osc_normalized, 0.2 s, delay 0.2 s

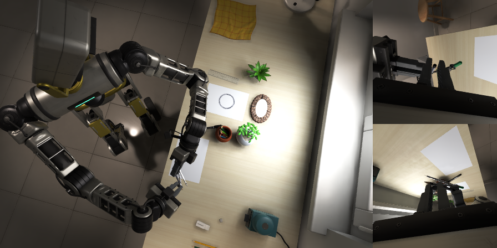R 528 123 943, -9 59 -81, -93 -34 -14, 12. L 475 144 937, 45 -70 -56, -9 59 -80, 14. Camera 481 195 1803, -17 9 -98, 50 86 0

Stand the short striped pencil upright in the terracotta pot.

[0.000, 0.000, 0.000, 0.000, 0.000, 0.000, 0.99, 0.000, 0.000, 0.000, 0.000, 0.000, 0.000, 1.00]
